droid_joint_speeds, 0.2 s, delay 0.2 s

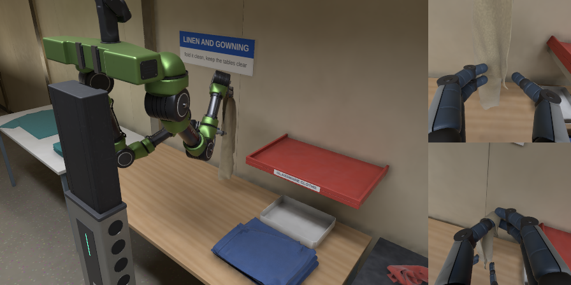R joints -18 36 108 29 -91 77, 724 12 610, 88 9 -47, 24 -93 27, 0, tips 0 -7 145, 12 1 147, -12 2 147. L joints -15 4 108 45 -50 68, 661 17 404, 90 -13 -41, -10 -99 10, 40, tips 0 29 146, 12 -28 147, -12 -28 147. Torso joints 804. Base. Camera -600 -1007 1107, 69 58 -43, 65 -76 1

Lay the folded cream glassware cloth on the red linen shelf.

[0.00, 0.00, 0.00, 0.00, 0.00, 0.00, 1.00, 0.000, 0.000, 0.000, 0.000, 0.000, 0.000, 0.000, 0.000, 0.000, -0.01, 0.04, -0.04, -0.02, 0.00, 0.02, 0.76, 0.000, -0.012, 0.000, 0.000, 0.013, 0.000, 0.000, 0.012, 0.000, 0.000, 0.000, 0.000, 0.00]
